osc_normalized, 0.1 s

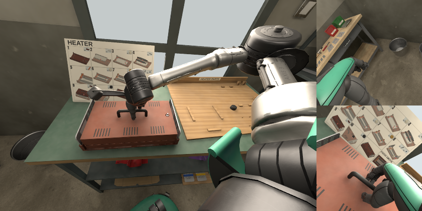R 431 -168 95, -2 3 -100, 92 -39 -3, 24, tips 16 27 125, 24 66 126, 7 66 125, -10 40 66, -22 39 60. L 377 424 166, -1 0 -100, -85 -52 1, 96, tips 15 12 123, 21 -106 124, 4 -106 125, -13 -107 122, -28 -104 102. Base. Head -35 37. Camera 140 -50 447, 55 -46 -70, -57 -82 9

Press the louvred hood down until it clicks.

[0.000, 0.001, -0.009, 0.000, 0.000, 0.000, 0.49, 0.000, 0.000, 0.000, 0.000, 0.000, 0.000, 0.000, 0.000, 0.000, 0.000, 0.000, 0.000, 0.000, 0.000, 0.000, 0.000, 0.000, 0.000, 0.000, 0.000, 0.000, -1.00, 0.000, 0.000, 0.000, 0.000, 0.000, 0.000, 0.000, 0.000, 0.000, 0.000, 0.000, 0.000, 0.000, 0.000, 0.000, 0.000, 0.000, 0.000, 0.000, 0.000]
